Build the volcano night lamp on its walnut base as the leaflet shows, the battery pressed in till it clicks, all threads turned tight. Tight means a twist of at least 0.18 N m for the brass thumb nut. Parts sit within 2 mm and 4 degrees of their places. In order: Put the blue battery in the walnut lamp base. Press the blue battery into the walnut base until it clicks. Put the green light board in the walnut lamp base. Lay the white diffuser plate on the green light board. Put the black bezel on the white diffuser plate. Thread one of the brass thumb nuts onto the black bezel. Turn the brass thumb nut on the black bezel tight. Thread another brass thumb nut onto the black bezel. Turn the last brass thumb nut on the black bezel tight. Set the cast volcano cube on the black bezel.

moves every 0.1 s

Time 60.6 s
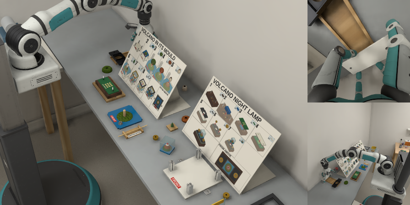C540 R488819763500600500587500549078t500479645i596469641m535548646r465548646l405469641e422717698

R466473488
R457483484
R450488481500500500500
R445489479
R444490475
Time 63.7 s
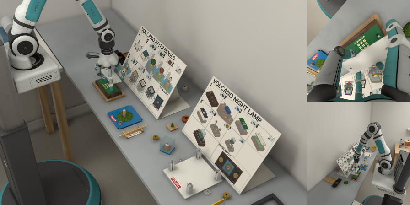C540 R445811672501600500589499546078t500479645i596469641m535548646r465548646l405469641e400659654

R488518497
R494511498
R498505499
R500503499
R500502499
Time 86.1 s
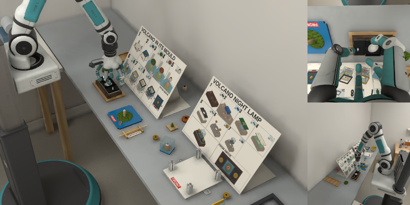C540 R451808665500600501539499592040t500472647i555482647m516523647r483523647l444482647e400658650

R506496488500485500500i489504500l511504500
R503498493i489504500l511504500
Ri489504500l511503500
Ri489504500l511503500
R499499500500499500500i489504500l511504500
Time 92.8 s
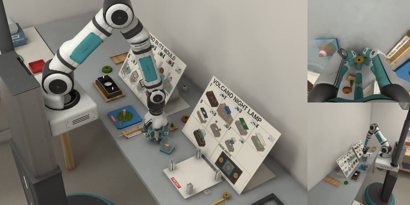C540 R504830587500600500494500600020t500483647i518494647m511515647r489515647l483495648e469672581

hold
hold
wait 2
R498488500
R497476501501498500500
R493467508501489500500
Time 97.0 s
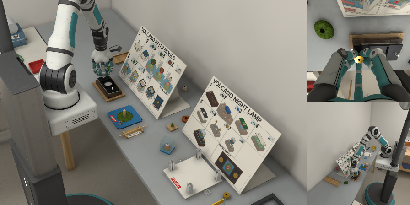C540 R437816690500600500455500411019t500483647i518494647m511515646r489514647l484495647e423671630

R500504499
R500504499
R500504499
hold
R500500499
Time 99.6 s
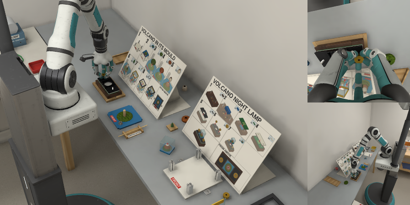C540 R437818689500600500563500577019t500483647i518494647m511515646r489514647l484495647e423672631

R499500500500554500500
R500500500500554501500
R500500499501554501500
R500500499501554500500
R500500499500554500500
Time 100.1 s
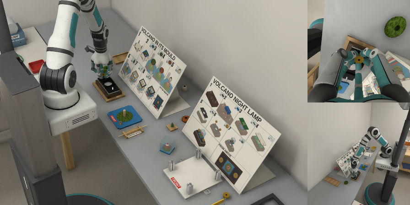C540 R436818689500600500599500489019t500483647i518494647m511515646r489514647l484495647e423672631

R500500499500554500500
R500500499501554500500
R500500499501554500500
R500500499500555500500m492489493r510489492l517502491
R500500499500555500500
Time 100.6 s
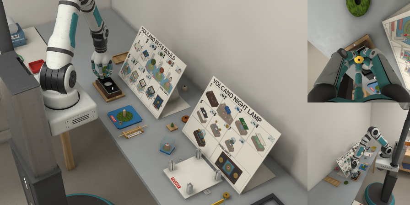C540 R436818689500600500545500411019t500483647i518494647m511515646r489514647l484495647e423672631

R500500499500554500500
R500500498500542500500
R500500498500521500500
hold
hold
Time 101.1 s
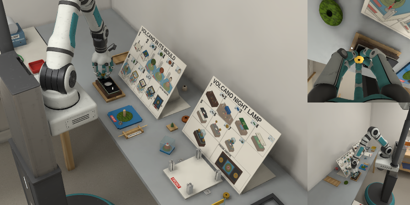C540 R436818689500600501498501400019t500483647i518494647m511515646r489514647l484495647e423672631

Rt500508496i489504494m494492495r507491494l513502493
R500500498500498500500t500503499i496501498m498497498r503497498l505501498
R500500498500491500500t500499500i501500500m500501500r500501500l499500500
R500500498500482500500
R500499498500466500500t500499500m501500500r500501500
R500498498500453499500i501500500m501500500l499500500
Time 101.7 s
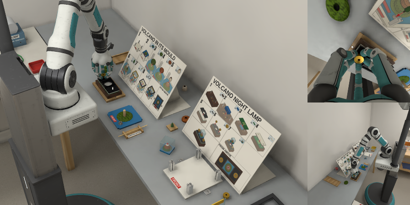C540 R436818689500600501516501401023t500481647i519494647m511516646r488516647l482494648e423672631

R500497498500447499500t500498499i503499499m502502499r499502499l497499499
R499497498500446500500t500494499i506498500m505506500r497505500l492497499
R500498499500446500500t500493499i505498500m504506500r497504500
R500498499500446500500t500496500i503499500m502503501r498503500l496499500
R500499499500445500500
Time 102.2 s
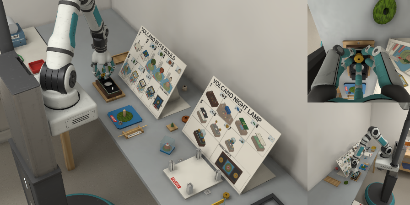C540 R436817689500600500594500467036t500474646i524492647m516522646r485520647l475492647e423672631

R500499499500445500500m499499500l501500500
R500499499500446500500
R500499499500446500500
R499499498500446500500
R499499498500446500500
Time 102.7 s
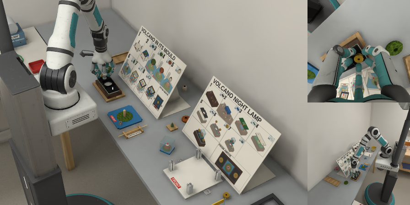C540 R436818689500600500579500562035t500474647i525492647m515521647r485520647l476492647e423672631

R500499499500446500500
R500499499500446500500
R500499499501446500500
R500499498501446500500
R500499498500446499500
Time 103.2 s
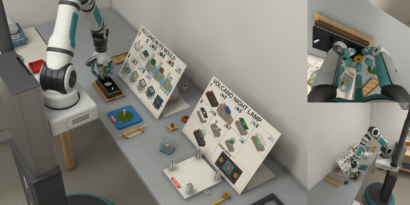C540 R437818689499600500491499600035t500474647i525492647m515521647r485520647l476492647e423672631

R499499499500446499500
R499499499500446500500
R500499499500446500500
R500499499500446500500
R500499499500446500500
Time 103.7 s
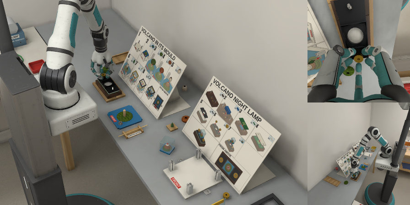C540 R436818689500600500412500547035t500474647i525492647m515521647r485521647l476492647e423672631

R500499498500446500500
R500499498501446500500
R499499499501446500500
R500499499500446499500
R500499499500446499500
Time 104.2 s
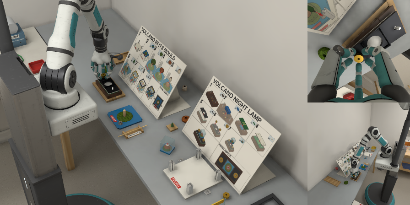C540 R437818689500600500413500451035t500474647i525492647m515521647r485521647l476492647e423672631

R500499498500446500500
R500498498500456500500
R500498499500476500500
R499499499
hold
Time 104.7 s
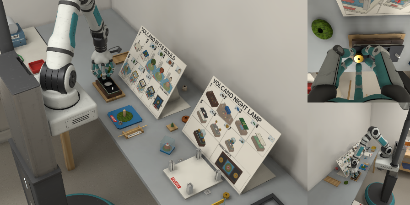C540 R437817689500600500456500410035t500474647i525492647m515521647r485521647l476492647e423672631

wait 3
R501498498
hold
R500499498
hold
hold
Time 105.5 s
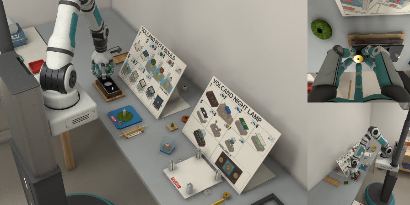C540 R437817689500600500456500410035t500474647i525492647m515521647r485521647l476492647e423672631

Rt500501500i498500500m499499500r501499500l502501500
R499500499501500500500t500505500i495501500m497496500r503496500l505502500
R499501499l505502500
R500501499500501500500t500505500i495502500m497496500r503496500l505502500
R500500499500507500500t500505500i494502500m497496500r503496500l506502500
R500500498500515500500t500501500i494502500m497496500r503496500l506502500
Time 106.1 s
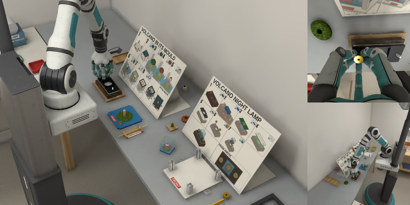C540 R437818689500600500452500412024t500480647i519494647m512516647r488516647l482494647e423672631

R500499498500531500500t500499500i499501500m497496500r500499500l501500500
R500499498500546500500t500503499i496502498m498498499r502497499l504501498
R500500499500553500500t500508497i491504495m496494496r505492496l510503495
R500500499500554500500t500511495i486506492m493490492r508488492l515504491
R500499498500555500500t500510495i484506491m491488492r509486491l517504491
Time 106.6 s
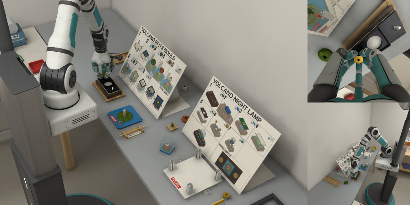C540 R437818689500600500404500472020t500482647i517494647m510514646r490516647l483496647e423672631

R499499498500555500500i485506491
R500499498500554500500m492489493r508487492
R500499499500554500500
R500499499500555500500
R500499499501555500500
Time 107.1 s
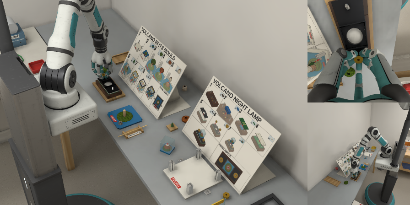C540 R437818689500600500425500566020t500482647i516493647m510514646r490515647l483496647e423672631

R500499498501554500500i486507492m492490493
R500499498500554501500
R500499498500554501500
R500499498500555500500
R499499498500555500500
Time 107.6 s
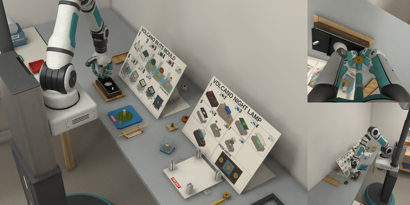C540 R437818689500600500514500599020t500482646i516494647m510514646r490516647l483496647e423672631

R499499499500554500500
R500499499500554500500
R500499499500554501500
R500499498501555501500
R500499498501555500500i487508492
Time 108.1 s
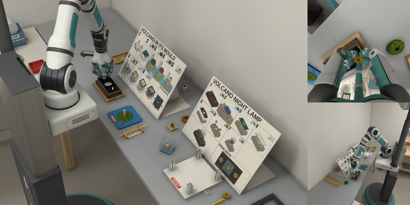C540 R437818689500600500591500541020t500482646i516494647m510514646r490515647l483496647e423672631

R499499499500554500500
R499499499500554500500
R500499499500554500500
R500499498500554500500
R500499498500555500500
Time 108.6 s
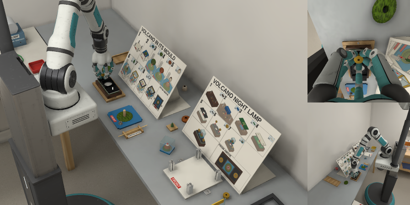C540 R437818689500600500584500446020t500482646i517494647m510514646r490515647l483496647e423672631

R500499499500555500500
R499499499501554500500
R499499498501554500500
R499499499500545500500
R500499499500524500500
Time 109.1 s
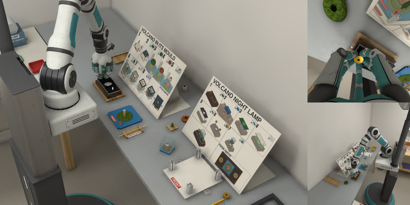C540 R437818689500600500505500400020t500482646i517494647m510514646r490515647l483496647e423672631

hold
hold
Rt500508496i489506493m493492494r506489493l513502493
R499499499500499500500t500503499i496503498m497497498r503496498l505501498
R499499499500492500500t500499500i501500500m501500500r500501500l499500500
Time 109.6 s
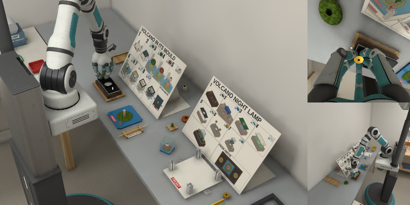C540 R437818689500600500501500400021t500482647i517494647m510515647r490516647l483495647e423672631

R499499499500482500500
R499498499500466500500t500499500m501500500r499500500l499500500
R500497499500453500500t500499500i500499500r499500500
R500497499500447500500t500498499i502499499m501501499r498502499l498499499
R500497498500446500500t500494499i507497499m504504499r497505499l493497499
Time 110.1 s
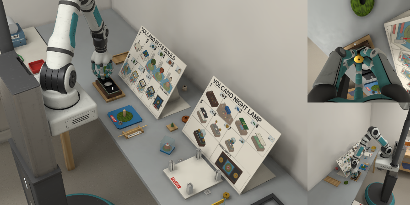C540 R436818689500600500568500427026t500479646i520493647m512517646r488518647l480495647e423672631

R500497498500446500500t500495500r497504500
R500498498500446500500i504499500m502503500l496498500
R500499499500446500500
R500499499500446500500
R500499499500446500500
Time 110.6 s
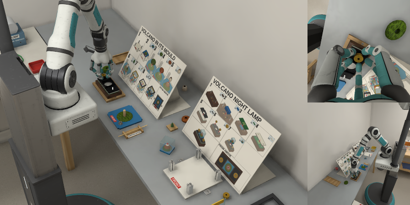C540 R437817689500600500598500517035t500475647i525492647m515520646r485521647l475492647e423672631

R500499498500446500500
R499499498500446500500
R499499499500446500500
R500499499500446500500
R500499499500446500500
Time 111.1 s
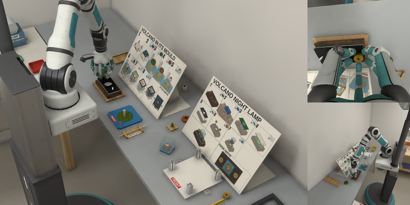C540 R436817689500600500539500592035t500475647i525492647m515520646r485521647l475492647e423672631

R500499498500446500500
R500499499500446500500
R500499499500446500500
R500499499500446500500
R499499498500446500500
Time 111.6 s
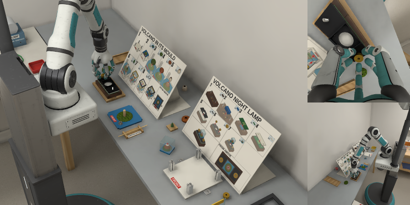C540 R437817689500600500444500583035t500475647i525492647m515520646r485521647l475492647e423672631

R499499498500446500500
R500499499500446500500
R500499499500446500500
R500499499500446500500
R499499498501446500500
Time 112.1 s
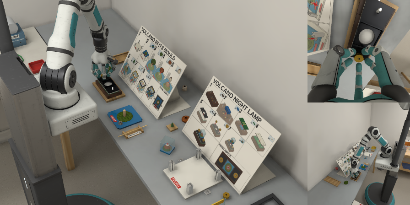C540 R436817689500600500400500508035t500475647i525492647m515520646r485521647l475492647e423672631

R500499498501446500500
R500499499500446500500
R500499499500446500500
R499499499500446500500
R500499498500456500500
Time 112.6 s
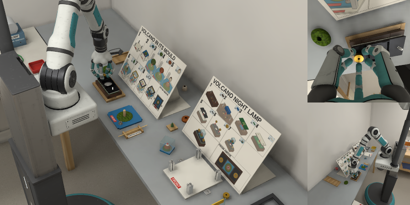C540 R436817689500600500446500416035t500475647i525492647m515520646r485521647l475492647e423672631

R500499499501477500500
hold
R500498498500499500500
hold
hold
R499500499t500503500i497501500m499498501r502497500l503501500
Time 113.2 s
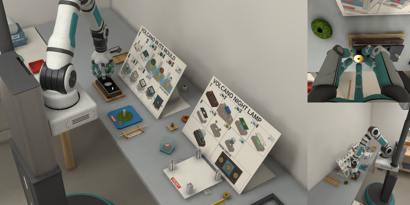C540 R437817689500600500456500410035t500475647i525492647m515520646r485521647l475492647e423672631

R499501499t500505500i495502500m498497501r503495500l505501500
R500501499t500505500m497496500l505501500
R500501499500502499500t500505500i495502500m496495500r503495500l505502500
R500500499500507499500t500505500i495502500m496495500r504495500l505502500
R499500499501515500500t500501500i495502500m497495500r504495500l505502500
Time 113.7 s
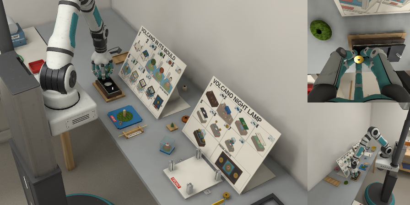C540 R436818689500600500452500412023t500481647i519494647m512516648r489516648l482494647e423672631

R500499499501531500500i499500500m500499499r501499499l506502500
R500500499500546500500t500504498i495501498m496495497r503494497l504501498
R500500499500553500500t500509496i490504495m493491494r506490494l508502495
R500500498500555500500t500512494i486506491m490487491r508486491l513503491
R500499498501555500500t500512494i485506491m490487491r508485491l514504492
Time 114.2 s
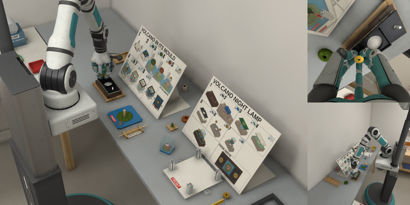C540 R436818689500600500404500472020t500482647i517494647m511515647r491515647l484495647e423672631

R500499499501555500500
R500499499500554500500i487506492m491487492
R499499499500554501500
R499499499500555500500
R500499499500555500500
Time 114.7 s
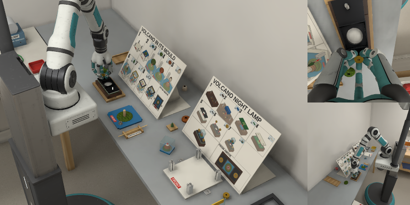C540 R436818689500600500425500566020t500482647i517494647m510515647r490514647l484495647e423672632

R500499499500554500500
R500499499501554500500
R499499499501555500500
R499499499501555500500
R500499499500555500500m493487492l514504492
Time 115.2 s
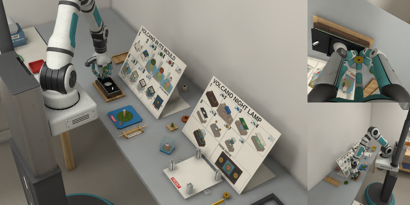C540 R436819689501600500515500599020t500482647i517494646m510515647r490514647l484495647e423672632

R500499499500554501500
R500499499501554501500
R500499499501555500500
R499499499500555500500
R499499499500554500500
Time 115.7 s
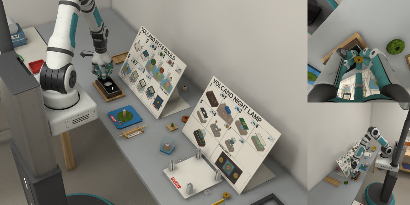C540 R436819689500600500591500541020t500482647i517494646m510515647r490514647l484495647e423672632

R500499499500554500500
R500499499501555500500
R500499499501555500500
R500499499500555500500
R500499499500554500500
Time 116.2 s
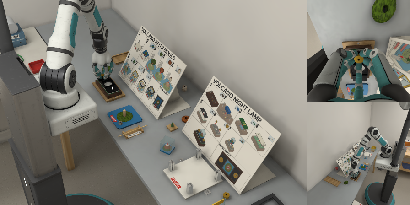C540 R436819689500600500589500454020t500482647i517494646m510514647r490514647l484495647e423672632

R500499499500554500500
R500499499501555500500m493487493r507485491
R500499499500555500500
R500499499500544500500
R500499499500523500500
